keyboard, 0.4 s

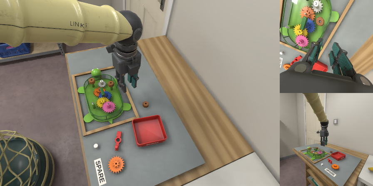R -19 479 390, 1 100 1, 84 -1 54, 32. Camera 594, 5 81 58, 100 -6 0

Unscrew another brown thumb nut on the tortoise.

> a38 w18 e41
